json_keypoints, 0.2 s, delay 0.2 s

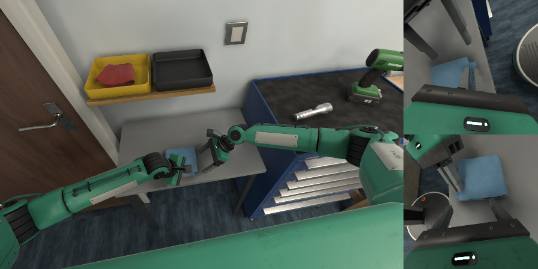R 531 -91 825, -1 66 -75, 100 1 -1, 90. L 499 -20 804, 22 -51 -83, -81 38 -45, 10. Base. Camera 130 -14 1520, 61 -11 -78, -18 -98 0
{"right": {"points": [532.0, -170.7, 914.5, 475.7, -91.4, 825.1, 585.9, -90.7, 824.4]}, "left": {"points": [472.4, 41.7, 903.9, 486.5, -14.0, 797.4, 511.1, -25.4, 811.0]}, "base": [0.0, 0.0, 0.000]}

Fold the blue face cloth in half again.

{"right": {"points": [532.0, -170.9, 914.5, 475.7, -91.5, 825.1, 586.0, -90.8, 824.4]}, "left": {"points": [467.5, 45.8, 921.4, 478.5, -8.2, 812.6, 513.5, -24.5, 833.0]}}
